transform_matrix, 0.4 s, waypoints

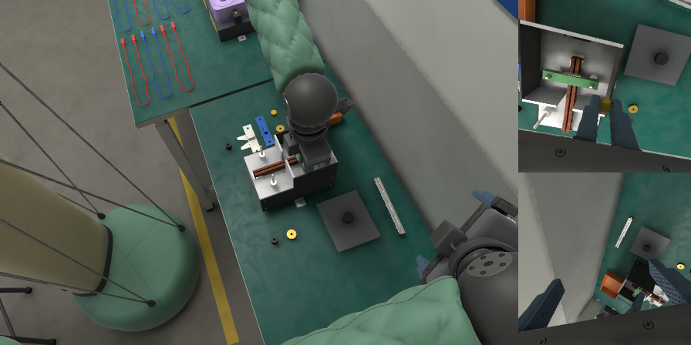R 897 -268 330, 22 56 -80, -61 -56 -56, 110. L 725 -41 155, -1 0 -100, 27 -96 0, 15. Base. Camera 666 -415 836, -6 47 -88, 99 -6 -10
right matrix: 0.761 -0.611 0.217 0.897 -0.610 -0.563 0.557 -0.268 -0.218 -0.556 -0.802 0.330; gripper: 0.110
left matrix: 0.963 0.270 -0.005 0.725 0.270 -0.963 -0.003 -0.041 -0.006 0.002 -1.000 0.155; gripper: 0.015
base: 0.000 0.000 0.000

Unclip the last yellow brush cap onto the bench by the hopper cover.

right matrix: 0.761 -0.612 0.216 0.899 -0.610 -0.563 0.558 -0.270 -0.220 -0.556 -0.802 0.328
left matrix: 0.961 0.278 -0.002 0.730 0.278 -0.961 -0.002 -0.118 -0.003 0.002 -1.000 0.103; gripper: 0.000
base: 0.000 0.000 0.001
